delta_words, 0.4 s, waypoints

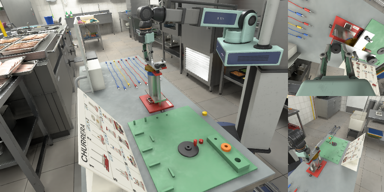R -4 302 991, 0 100 0, 68 0 -73, 29. Base. Camera 568, -5 49 87, 100 9 0

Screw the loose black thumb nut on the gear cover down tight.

R near 1 cw 8 close 29 B500500500
